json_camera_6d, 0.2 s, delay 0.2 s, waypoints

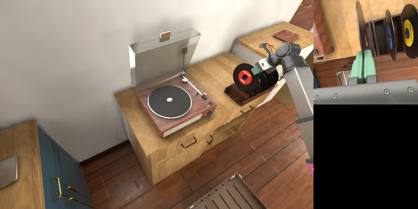R 561 -192 899, -24 30 92, 89 -32 34, 1. Camera 828, 0 -64 -77
{"arm": {"position": [0.561, -0.192, 0.899], "rotation": [-0.394, -0.900, 0.184, 0.886, -0.319, 0.336], "gripper": 0.001}}

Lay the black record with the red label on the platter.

{"arm": {"position": [0.470, -0.199, 0.846], "rotation": [-0.144, -0.968, 0.205, 0.889, -0.036, 0.456], "gripper": 0.000}}
